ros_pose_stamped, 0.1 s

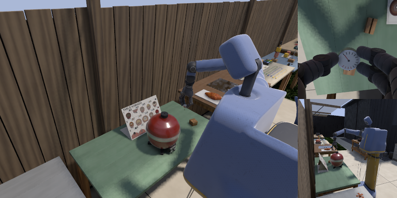R 647 -504 315, 3 -1 -100, 98 -17 4, 29, tips 0 -26 176, 15 24 178, -15 27 178. Base. Camera -162 720 1211, 62 -59 -51, -68 -74 3
pose: {position: {x: 0.6467, y: -0.5043, z: 0.3149}, orientation: {x: 0.766, y: 0.642, z: 0.011, w: 0.014}}
gripper: {position: 0.0289}
thumb: {thumb_x: 0.0000, thumb_y: -0.0259, thumb_z: 0.1759}
index: {index_x: 0.0152, index_y: 0.0240, index_z: 0.1777}
middle: {middle_x: -0.0152, middle_y: 0.0269, middle_z: 0.1777}
base: {forward: 0.0000, left: 0.0000, turn_left: 0.000}

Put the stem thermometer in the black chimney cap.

pose: {position: {x: 0.6466, y: -0.4567, z: 0.3415}, orientation: {x: 0.755, y: 0.656, z: 0.008, w: 0.009}}
gripper: {position: 0.0141}
thumb: {thumb_x: 0.0000, thumb_y: -0.0140, thumb_z: 0.1719}
index: {index_x: 0.0152, index_y: 0.0152, index_z: 0.1749}
middle: {middle_x: -0.0152, middle_y: 0.0168, middle_z: 0.1747}
